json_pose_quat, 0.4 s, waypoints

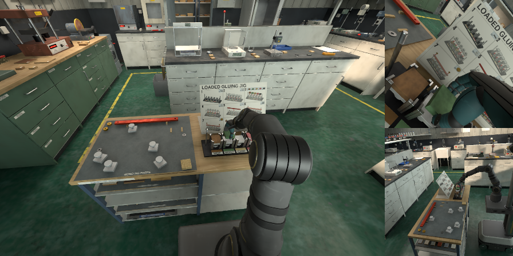R 549 -102 101, -1 1 -100, 100 -1 -1, 45, tips 13 10 104, 17 68 105, 3 68 105. Base. Camera 23 150 632, 74 -8 -67, -10 -99 0
{"arm": {"position": [0.549, -0.102, 0.101], "rotation": [0.004, -0.710, -0.705, 0.000], "gripper": 0.045, "thumb": [0.013, 0.010, 0.104], "index": [0.017, 0.068, 0.105], "middle": [0.003, 0.068, 0.105]}, "base": [0.000, 0.000, 0.000]}

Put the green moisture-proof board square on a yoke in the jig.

{"arm": {"position": [0.550, -0.101, 0.099], "rotation": [0.001, -0.708, -0.706, 0.002], "gripper": 0.031, "thumb": [0.014, 0.025, 0.102], "index": [0.017, 0.059, 0.104], "middle": [0.004, 0.063, 0.104]}}
